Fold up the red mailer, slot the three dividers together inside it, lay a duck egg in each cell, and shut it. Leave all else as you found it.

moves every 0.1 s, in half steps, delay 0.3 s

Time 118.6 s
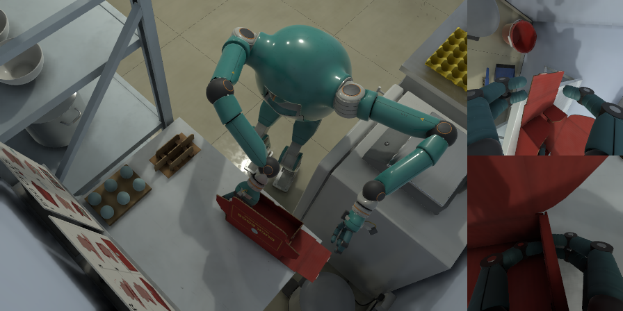C563 R508836361445567450431497573005t500489629i512511629m488512631e500769446 L599831332456565438478425438052t500535632i512466633m488466633e683777413

L491516485500504500500
L486534473500506500500
L485540477500506500500
L489536485
R500500500 L489524483
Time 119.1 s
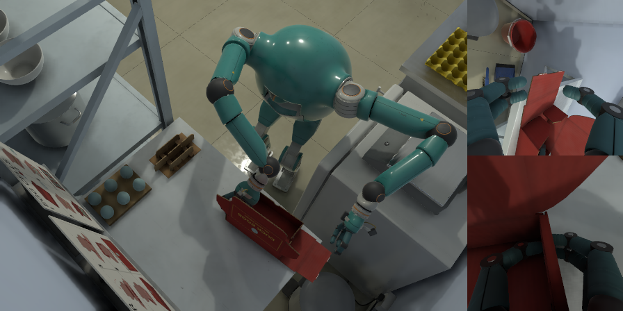C563 R508836361445567450431497572005t500489629i512511629m488512631e500769446 L598832331455564438477425438052t500535632i512466633m488466633e682777411

R498502500 L483512477
L476500468
R500502500 L472492466
L481478477
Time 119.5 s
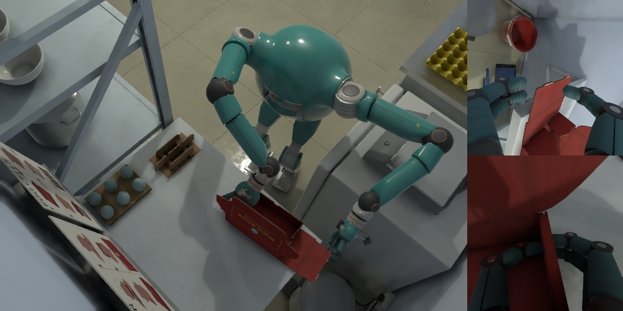C563 R508836361445567450431497572005t500489629i512511629m488512631e500769446 L596840326453565440475425439052t500535632i512466633m488466633e677777406

L495464492
L496450504
L487446509
L477446511
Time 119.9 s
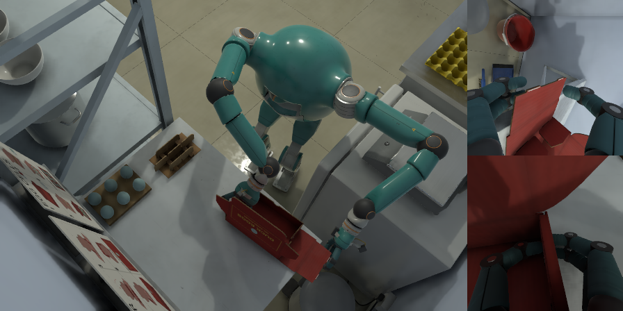C563 R508836361445567451431497573005t500489629i512511629m488512631e500769446 L591838320453565440475425439052t500535632i512466633m488466633e672777401

L467446512
L459450515
L455456517m500501500
L451466517
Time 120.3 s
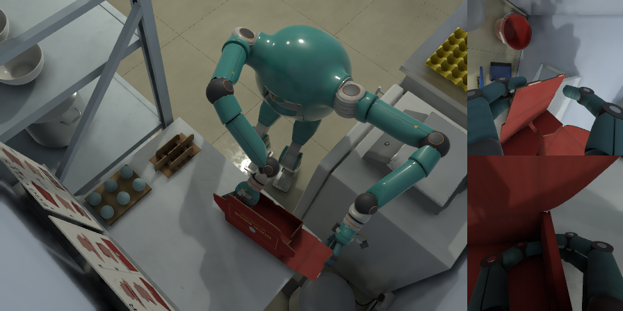C563 R508837361445567450431497572005t500489629i512512629m488511631e499769446 L588827321453564439475425439052t500535632i512466633m488466633e673775402

Rt500509495i500491495m500491494 L449476517
L449492517498502498500
L451506515494506494500e465488478
Ri500488494m500492495 L451516511487518483500
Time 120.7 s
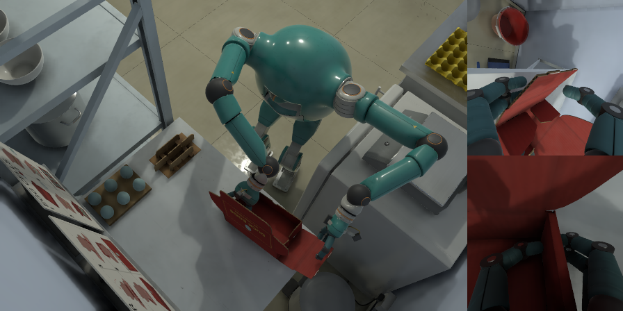C563 R508836361445567450431498572006t500489629i512514630m488511631e499769446 L579818325453564439475425439052t500535632i512466633m488465633e669774399

L451518507478530472500m500502500
L457524507472540462500
L461520507469544458500
R500500500 L465516510467544458500
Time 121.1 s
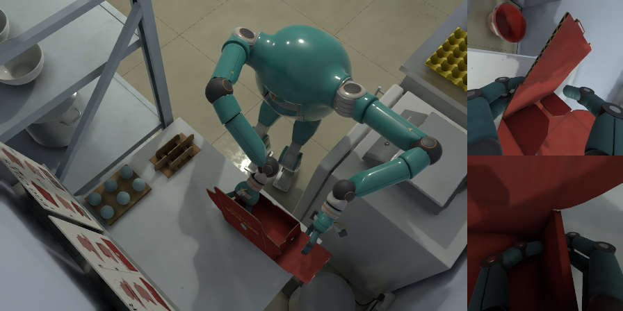C563 R508836361446567450431498572007t500489629i512515631m488510630e499769446 L568818327453564439466424445052t500535632i512466633m488465633e663772394

L467514512467544458500
L471512510469544456500m500500499
Ri500487492 L476510506471544456500m500499500e473488490
L478510503475544456500i500502500
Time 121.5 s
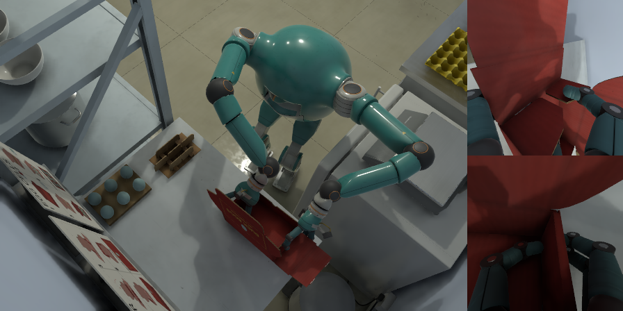C563 R508837361445567450432498573007t500489629i512515631m488510630e500769446 L559823329453564439432430479052t500535632i512465633m488467634e656772390

L480510501479542459500
L482512501483538461500i500503500
L484512499486534465500i500504500
Rt500506496i500485492 L488508499491522479500i500505500
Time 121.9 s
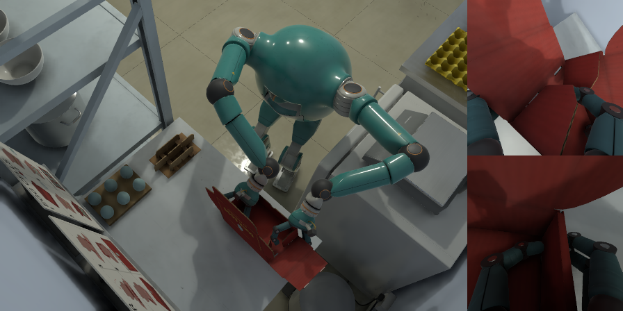C563 R507837361444567452433497574007t500490629i512517631m488511631e500770446 L554825331454566440412456518053t500535632i512464633m488466633e650770388

hold
Li500506500
Ri500483491m500490494
Li500507500
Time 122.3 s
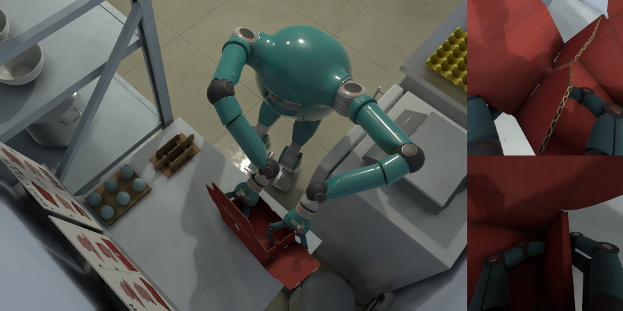C563 R507837361443567453434497575007t500491629i512519632m488512632e500770445 L552827331457570444411479542054t500536632i512463633m488466633e646769386

Rt500504497i500487493m500492495 L498502502500506498500
Rt500501499i500495498m500497498 L508500503507522509500t500499500
Rt500499500i500501500m500501500 L518496499515530523500
R508494501t500497500i500502500m500502500 L523490481524502536500i500506500
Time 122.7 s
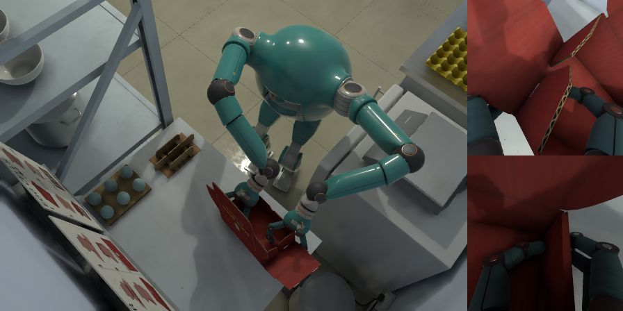C563 R507837361443567453434497575007t500491629i512519632m488512632e500770445 L552827331457570444412479542054t500536632i512464633m488466633e646769386

R502492500t500496500i500502499m500502499 L526492466535468544500e525506512
R498490500498496500500t500495501i500503500m500503499 L525496458545450545500
R498492500498502500500t500493501i500502499m500504499 L529500454547446543500i500500501
R500494500500504500500i500500499m500503499 L535508450546450537500i500497500
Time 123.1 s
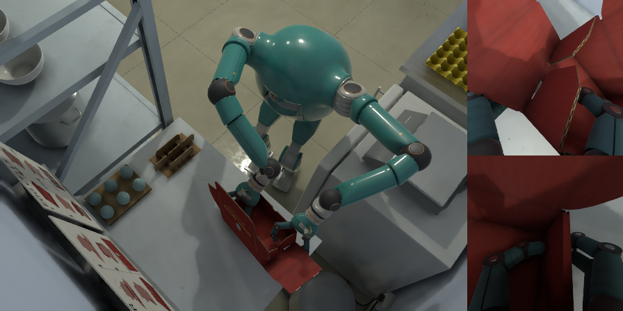C563 R508836361443567452433496575011t500491629i512522632m488515633e501770445 L554826330442568456420461546050t500535632i512469633m488466633e654771389

R500496500500504500500t500496500i500497499m500501499 L540514446544454533500i500496500
R498496500500506500500t500498500i500495499m500499499 L542520443540458529500
R498496498500508500500i500494499 L540524443534464526500i500498500
R498496498500506500500 L540524444529470522500
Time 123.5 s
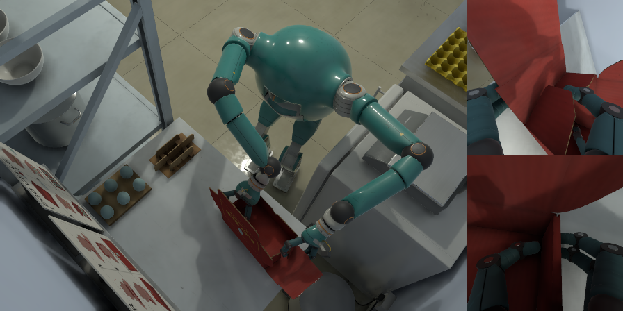C563 R508835361443567453434497575021t500484629i512524632m488518631e501769446 L560826321438564455429430497050t500535632i512470634m488466633e656773390

R498498500500506500500 L539524448525476518500
L531522458517482513500
L520522467509488509500
L511520479
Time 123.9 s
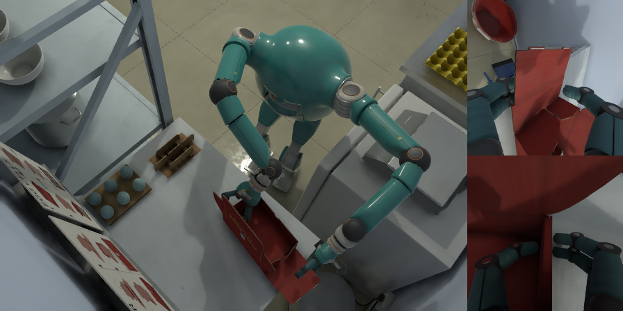C563 R508834361441567455437497578019t500482629i512519631m488518631e502770445 L569831308438564455450423460051t500535632i512467634m488466634e655777388

L507516488
L502508494
hold
hold
